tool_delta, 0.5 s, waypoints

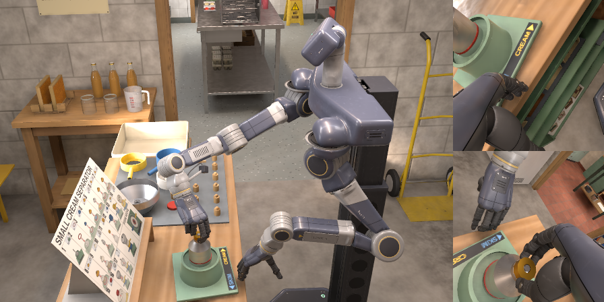R -106 922 1106, 0 100 0, 59 0 -81, 23, tips 14 27 124, 24 66 125, 6 65 124, -9 41 57, -21 40 52. L 92 1055 1068, 23 97 -6, 90 -23 -37, 96, tips 15 12 123, 21 -106 124, 4 -106 125, -13 -107 122, -28 -104 102. Base. Camera 1093, -1 49 87, 100 2 0

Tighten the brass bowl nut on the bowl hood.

R500501499500500534485t505536485i497481494m500485494r500500500l500501499 L500500500500500500500 B500500500
